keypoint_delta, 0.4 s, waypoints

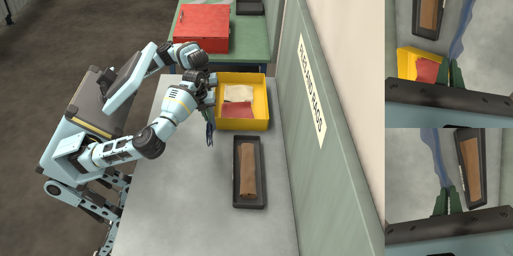R 41 1023 1250, 26 96 3, 96 -26 -11, 6. L 54 1024 1376, 25 96 -9, -96 25 7, 5. Base. Camera 1276, -2 65 76, 100 3 0

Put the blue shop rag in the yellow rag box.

R500500501496501500505499499 L500500501496501500505499499 B522568500
